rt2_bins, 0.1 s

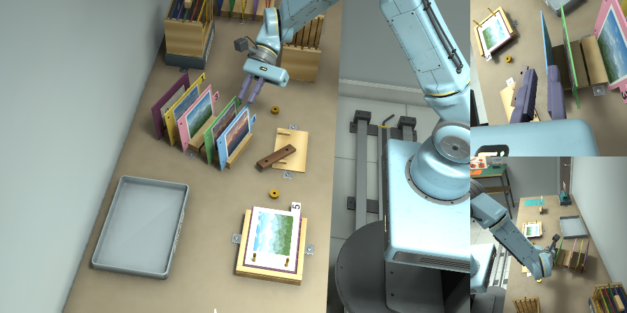R 557 -43 935, 29 85 -45, 92 -38 -13, 15. Camera 474 866 1859, 7 -62 -78, -99 -14 3

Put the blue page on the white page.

0 127 129 121 128 128 128 202
